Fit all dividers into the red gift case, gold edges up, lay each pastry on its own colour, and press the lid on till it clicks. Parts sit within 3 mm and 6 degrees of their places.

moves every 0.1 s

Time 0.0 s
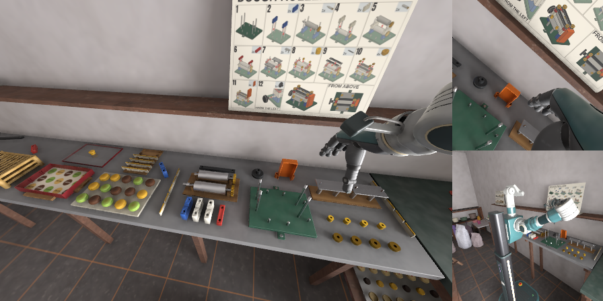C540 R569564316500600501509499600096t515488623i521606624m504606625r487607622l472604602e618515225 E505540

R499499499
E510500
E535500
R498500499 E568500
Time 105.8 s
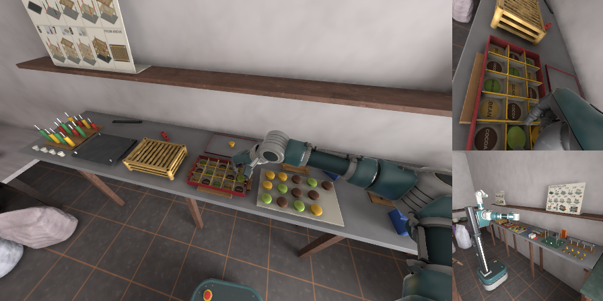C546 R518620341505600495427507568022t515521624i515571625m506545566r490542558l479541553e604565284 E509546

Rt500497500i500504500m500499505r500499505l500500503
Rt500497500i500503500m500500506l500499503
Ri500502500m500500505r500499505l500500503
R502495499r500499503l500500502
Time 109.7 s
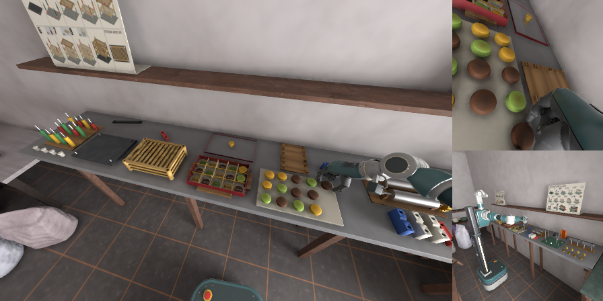C546 R602624331500600500440500580027t515518624i515576625m506544574r490540566l479539559e626558235 E509546

hold
Rt500504500i500496500
hold
Ri500496500
Rt500503500i500496500
Ri500496500
Rt500503500
Rt500501500i500498500
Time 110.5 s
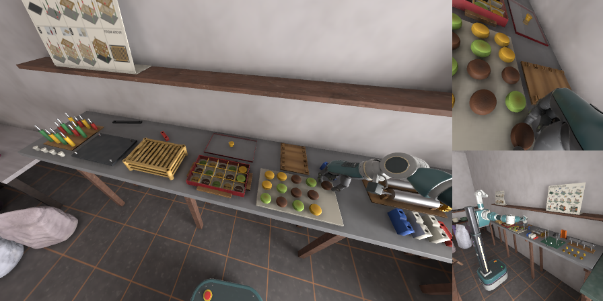C546 R602624331500600500440500580021t515522624i515570625m506544574r490540566l479539559e626558235 E509546

Rt500505500i500495499m500500497r500500498l500500498
R499498499r500500497
R499496499t500507499i500493499m500500497l500500497
R498492500m500500497r500500497
R498487500m500500497r500500497l500500498
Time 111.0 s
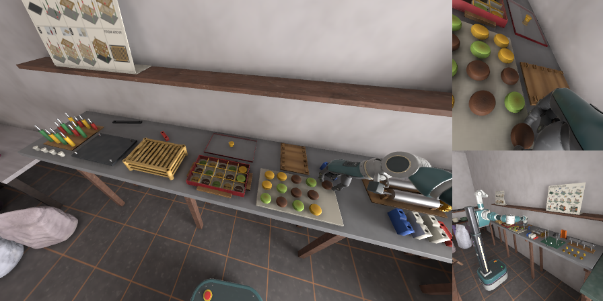C546 R601622331500600500440500580019t515523624i515569625m507544571r491540563l479539557e626558234 E509546

R488486499t501507499i501493499m500500497l500501498
R471489498500499500500m500500497r499501498l500501498
R456492499500498499500
R448494499499497499500
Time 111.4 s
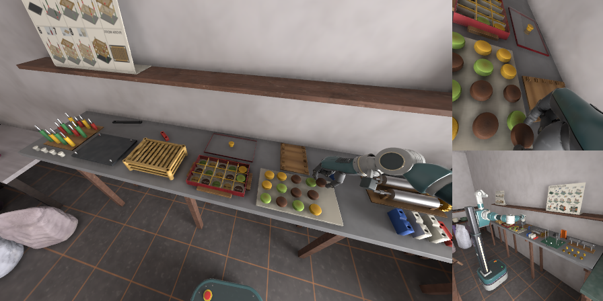C545 R591618331501600500438501579018t515524624i515569626m507544567r490541560l478540554e626558236 E509546

R445496498499497499500t500506499m500501499r500501498l500501498
R445497498499497499500e497502520
R445497498499497500500e495501525
R445496498500497500500t500505499i501495499l501500500e493502528
